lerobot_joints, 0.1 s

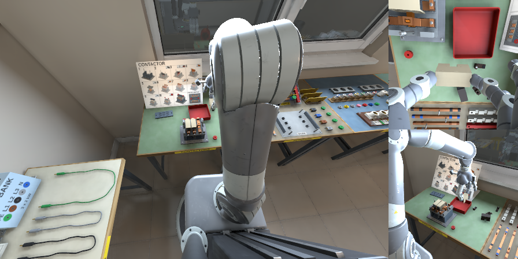R joints -40 16 -45 105 -8 74 -33, 554 14 181, 3 0 -100, 100 5 3, 54, tips 0 -39 176, 30 97 175, 0 38 178, -30 95 176. Torso joints 645. Base. Head -3 56. Camera 11 152 702, 56 -3 -83, -6 -100 0
{"j1.pos": -40.4, "j2.pos": 16.0, "j3.pos": -45.3, "j4.pos": 105.0, "j5.pos": -7.6, "j6.pos": 73.8, "j7.pos": -33.0, "grip.pos": 35, "thumb_x.pos": 0.0, "thumb_y.pos": -39.5, "thumb_z.pos": 175.6, "index_x.pos": 30.3, "index_y.pos": 96.8, "index_z.pos": 175.4, "middle_x.pos": 0.0, "middle_y.pos": 37.6, "middle_z.pos": 177.6, "ring_x.pos": -30.3, "ring_y.pos": 95.1, "ring_z.pos": 175.9, "t1.pos": 644.6, "forward.pos": 0.0, "left.pos": 0.0, "turn_left.pos": 0.0, "pan.pos": -3.4, "tilt.pos": 55.8}

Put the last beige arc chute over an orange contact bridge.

{"j1.pos": -47.0, "j2.pos": 9.1, "j3.pos": -45.2, "j4.pos": 108.8, "j5.pos": -13.8, "j6.pos": 75.5, "j7.pos": -25.1, "grip.pos": 26, "thumb_x.pos": 0.0, "thumb_y.pos": -21.2, "thumb_z.pos": 171.5, "index_x.pos": 30.3, "index_y.pos": 94.2, "index_z.pos": 176.3, "middle_x.pos": 0.0, "middle_y.pos": 10.4, "middle_z.pos": 170.4, "ring_x.pos": -30.3, "ring_y.pos": 94.9, "ring_z.pos": 176.0, "t1.pos": 644.6, "forward.pos": 0.0, "left.pos": 0.0, "turn_left.pos": 0.0, "pan.pos": -3.4, "tilt.pos": 55.8}
